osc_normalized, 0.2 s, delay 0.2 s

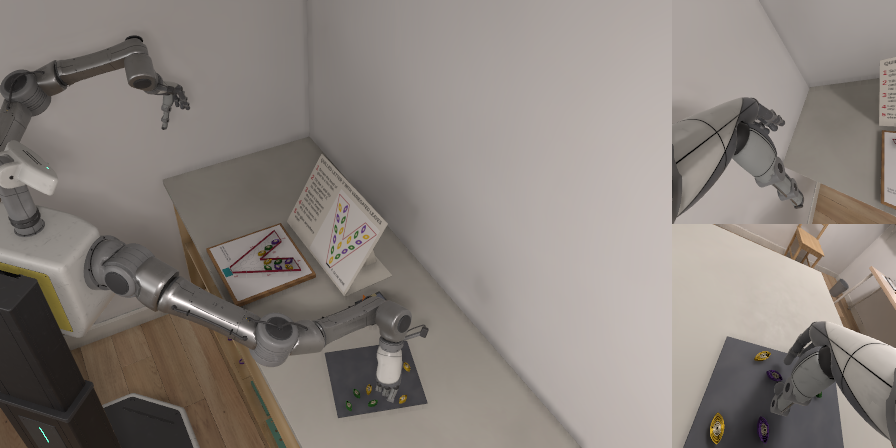R 216 -887 39, 21 4 -98, -97 -12 -21, 19, tips 16 26 122, 17 76 124, 7 47 80, -11 44 71. L 672 -54 492, 0 0 -100, -100 0 0, 104, tips 9 10 133, 25 -112 135, 6 -113 135, -11 -113 131. Base. Camera -747 -995 1547, 70 20 -68, 29 -96 1

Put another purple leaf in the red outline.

[0.004, 0.001, -0.002, -0.003, -0.008, -0.003, 0.64, 0.000, 0.000, 0.000, 0.000, 0.000, 0.000, 0.000, 0.000, 0.000, 0.000, 0.000, 0.000, 0.000, 0.000, 0.000, 0.000, 0.000, 0.000, -1.00, 0.000, 0.000, 0.000, 0.000, 0.000, 0.000, 0.000, 0.000, 0.000, 0.000, 0.000, 0.000, 0.000, 0.000, 0.000]
